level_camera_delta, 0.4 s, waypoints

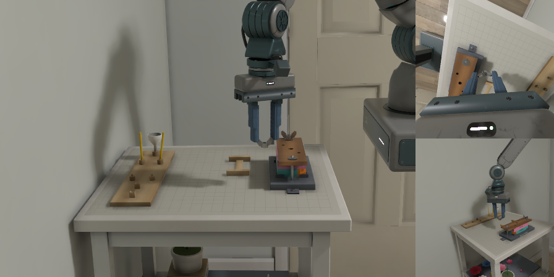R 101 312 1149, -2 100 -1, -94 -2 -35, 33. Base. Camera 1242, -1 26 96, 100 4 0

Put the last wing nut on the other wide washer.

R555512492501487500494 B500500500
